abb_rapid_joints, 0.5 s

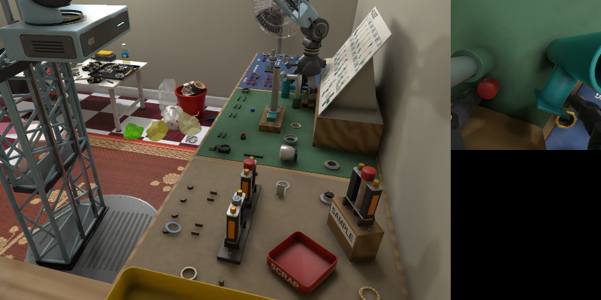R joints -35 77 -10 55 14 49 -79, 812 441 784, 0 1 -100, -22 98 1, 134, tips 0 -80 176, 30 125 157, 0 78 178, -30 123 159. Torso joints 620. Base. Camera 634 -916 1359, -10 84 -54, 99 12 0
MoveAbsJ [-34.9,77.3,-10.5,54.6,14.3,48.7,-79.4], vmax, fine, tool0;
g_MoveTo 134.4;
Set_thumb [0.0,-80.0,175.8];
Set_index [30.3,124.7,156.7];
Set_middle [0.0,77.7,178.5];
Set_ring [-30.3,122.8,158.7];
Set_torso [619.9];
Set_base [0.0,0.0,0.0];

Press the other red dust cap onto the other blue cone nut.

MoveAbsJ [-36.0,77.2,-10.4,55.1,15.1,48.5,-76.1], vmax, fine, tool0;
Set_thumb [0.0,-79.9,176.2];
Set_index [30.3,124.2,157.1];
Set_middle [0.0,78.0,178.4];
Set_ring [-30.3,125.3,156.4];
